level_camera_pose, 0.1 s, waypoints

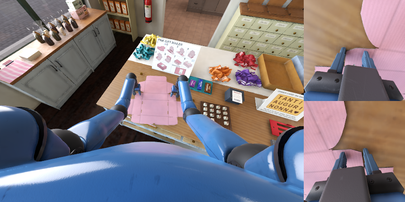R 212 813 510, -9 100 0, 99 9 -6, 46. L -140 813 531, 8 100 0, 99 -8 -7, 45. Base. Camera 828, 0 87 48, 100 0 0
R553703378491600500599509494046 L465703383508600500599492493045 B500500500

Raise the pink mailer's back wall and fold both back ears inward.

R551704378491600500599509494045 L467704383510600499599490493045
